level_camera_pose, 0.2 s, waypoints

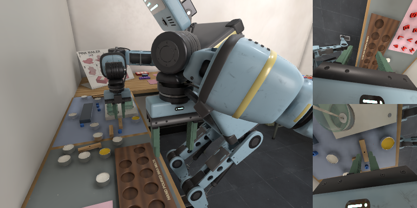R -173 360 708, 0 100 0, 97 0 25, 23. L 35 245 321, 0 100 0, -96 0 -27, 70. Base. Camera 408, -1 40 92, 100 2 0
R457590427500600500597500525023 L509561330500600500404500473070 B500500500

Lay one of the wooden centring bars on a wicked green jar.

R457592427500600500597500524023
